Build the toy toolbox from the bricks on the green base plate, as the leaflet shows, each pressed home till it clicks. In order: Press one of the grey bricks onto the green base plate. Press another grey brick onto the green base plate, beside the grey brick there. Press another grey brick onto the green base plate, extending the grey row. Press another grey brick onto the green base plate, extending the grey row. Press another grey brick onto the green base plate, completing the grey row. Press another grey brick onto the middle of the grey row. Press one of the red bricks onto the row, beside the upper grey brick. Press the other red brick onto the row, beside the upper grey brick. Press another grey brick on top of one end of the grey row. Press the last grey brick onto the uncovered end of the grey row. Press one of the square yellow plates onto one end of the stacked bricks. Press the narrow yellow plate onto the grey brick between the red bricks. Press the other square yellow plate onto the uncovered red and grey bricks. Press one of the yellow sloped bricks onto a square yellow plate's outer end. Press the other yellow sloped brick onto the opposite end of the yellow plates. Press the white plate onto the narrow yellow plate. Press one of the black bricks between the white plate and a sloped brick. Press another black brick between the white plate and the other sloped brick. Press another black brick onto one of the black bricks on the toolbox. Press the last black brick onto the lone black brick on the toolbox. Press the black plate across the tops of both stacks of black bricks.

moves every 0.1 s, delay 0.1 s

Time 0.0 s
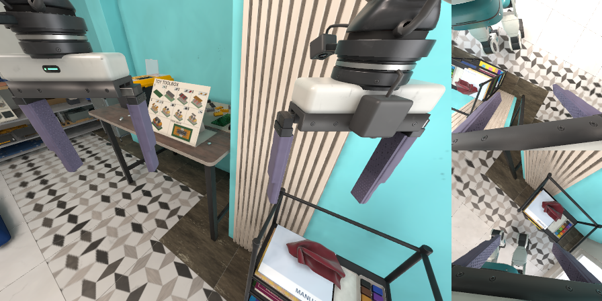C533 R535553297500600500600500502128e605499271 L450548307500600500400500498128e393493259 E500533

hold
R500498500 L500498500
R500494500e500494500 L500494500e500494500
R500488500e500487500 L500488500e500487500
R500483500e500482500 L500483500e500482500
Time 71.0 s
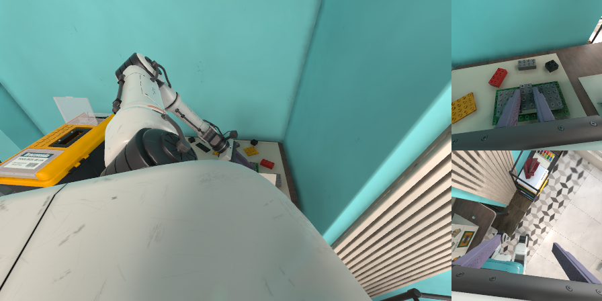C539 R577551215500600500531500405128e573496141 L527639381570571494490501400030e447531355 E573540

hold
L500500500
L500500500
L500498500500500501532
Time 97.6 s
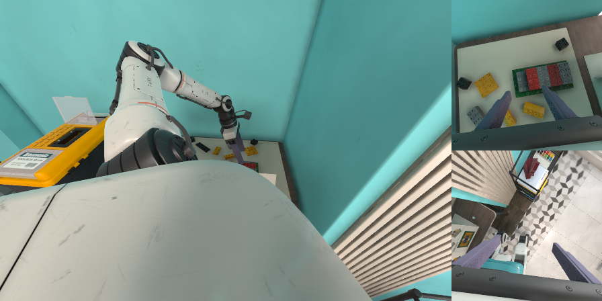C539 R577550215500600500531500405128e572496141 L516631398534594499499500400078e449525355 E573540

L496502522501469500500
L497503522501469500500
L496503522500469500500
L496503522500469500500
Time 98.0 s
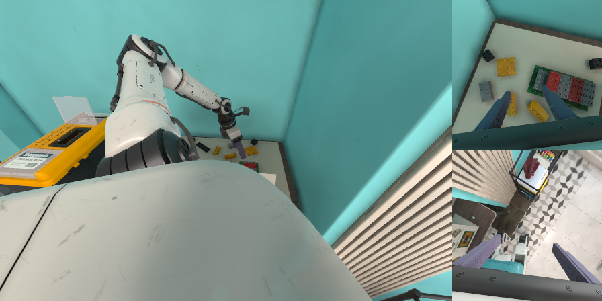C539 R577550215500600500531500405128e572496141 L514632407530594516546500411078e451523356 E573540

L496503522500468500500
L496504522500468500500e508507504
L496504522500469500500
L497504522500469500500
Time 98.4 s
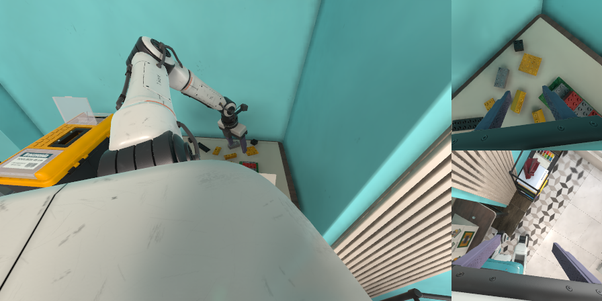C539 R577550215500600500531500405128e572496141 L513634417520594527582500442078e455525357 E573540

L496505522501468500500
L496505522501468500500
L496505522500468500500
L496505522500469500500
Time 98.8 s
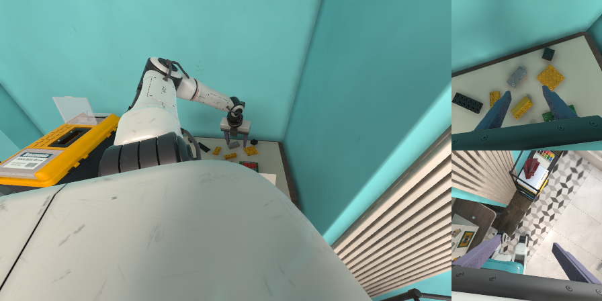C539 R577550215500600500531500405128e572496141 L511636427504594533599500488078e458539359 E573540

L496506522501469500500
L496507522501469500500
L497508520501470500500
L499507515501477500500
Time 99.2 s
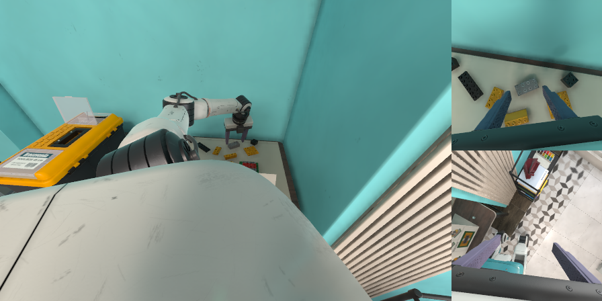C539 R577550215500600500531500405128e572496141 L509639435490594532596500529078e465556359 E573540

L500505509501485501500
L499502505501493501500
L500500502
hold
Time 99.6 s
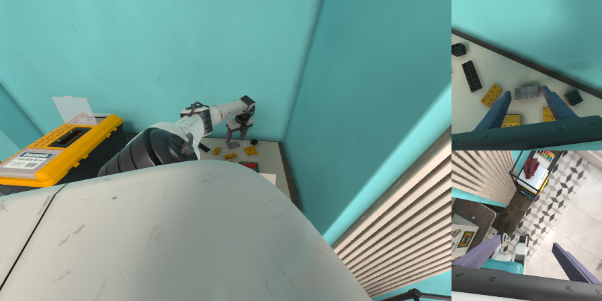C539 R577550215500600500531500405128e572496141 L508640438484594529588501548078e477563358 E573540

hold
L499506501
L498512501
L499514500
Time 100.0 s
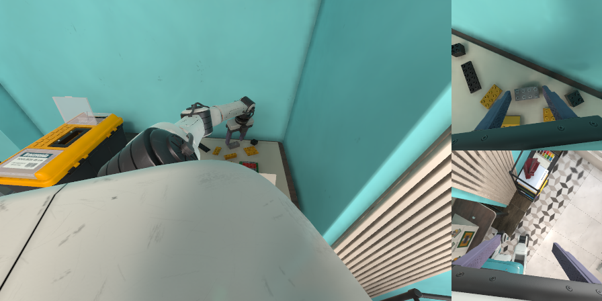C539 R577550215500600500531500405128e572496141 L508643439484594530588500547078e478564358 E573540

L500512500501501500460
L500507500501500500460
L501503500500500500460
L501501500500500500460
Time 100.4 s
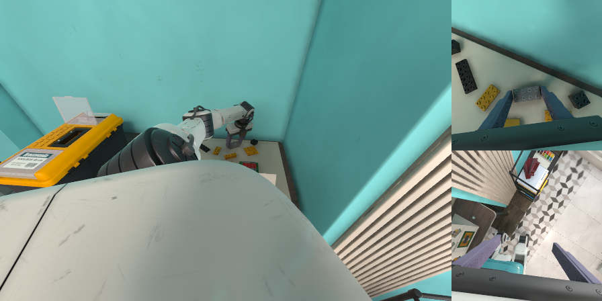C539 R577550215500600500531500405128e572496141 L508646439484594530588500547063e479566357 E573540

L501501500500500500490
L500501500500500500490
L500501500500500500490
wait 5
L503491493500503500500
L507481485500507500500
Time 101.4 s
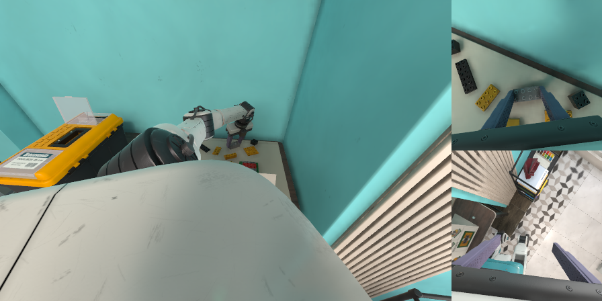C539 R577550215500600500531500405128e572496141 L508646438484594531588500547063e476565358 E573540

L511476473500512500500
L516478462499516499500
L519481454498518500500
L522483448498520500500
